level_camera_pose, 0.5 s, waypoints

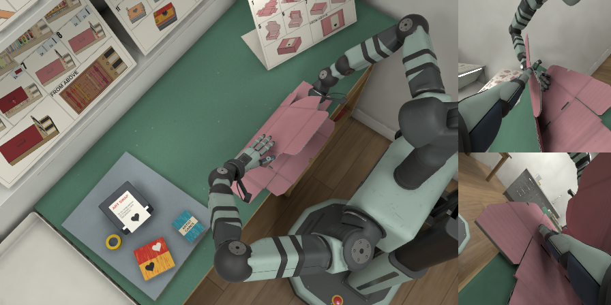R 208 1352 685, -18 96 -20, -59 -27 -76, 25, tips 46 87 62, 22 120 82, 3 130 85, -15 121 82. L 33 1229 498, 20 95 25, -61 32 -73, 27, tips 56 -85 60, 23 -121 81, 4 -129 86, -15 -122 82. Base. Camera 2119, -4 92 40, 100 4 0
R552838421482596480441473424025t500500500i500500500m500500500r500500500 L508807375520595525439532427027t500500500i500500500m500500500r500500500 B500500500

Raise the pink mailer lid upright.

R553841422487598485439480423010i500491508m500483515r501494507 L488803392523590536443542430025t490497504
